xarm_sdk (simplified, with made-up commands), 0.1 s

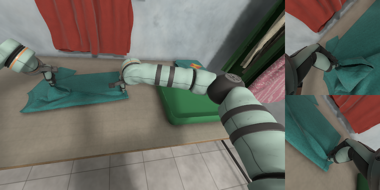R 695 -127 757, 0 0 -100, 100 0 0, 0, tips 11 34 105, 18 43 106, 4 43 105. L 775 172 786, 0 0 -100, -100 0 0, 0, tips 12 -30 103, 18 -38 104, 4 -35 104. Base. Head -21 24. Camera 282 -32 1159, 63 -32 -71, -32 -94 13
right.set_servo_cartesian([695.3, -126.8, 757.2, -179.9, -0.1, 90.1])
right.set_gripper_position(0)
right.move_thumb(11.4, 34.2, 104.9)
right.move_index(18.3, 42.5, 105.6)
right.move_middle(3.8, 43.2, 105.1)
left.set_servo_cartesian([774.5, 171.6, 785.6, 179.8, -0.2, -90.0])
left.set_gripper_position(0)
left.move_thumb(12.4, -30.0, 103.1)
left.move_index(17.9, -38.3, 104.2)
left.move_middle(3.7, -35.0, 103.6)
base.move(0.0, 0.0, 0.0)
head.move(-20.6, 24.2)

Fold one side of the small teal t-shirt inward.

right.set_servo_cartesian([697.5, -126.7, 752.3, -179.9, -0.2, 90.1])
right.move_thumb(18.4, 73.7, 79.4)
right.move_index(14.8, 16.0, 89.8)
right.move_middle(4.3, 30.2, 97.5)
left.set_servo_cartesian([782.8, 172.1, 768.3, 180.1, -0.2, -90.0])
left.move_thumb(17.8, -63.4, 83.5)
left.move_index(13.5, -14.3, 87.8)
left.move_middle(5.2, -25.2, 97.2)
base.move(-0.2, 0.0, 0.0)
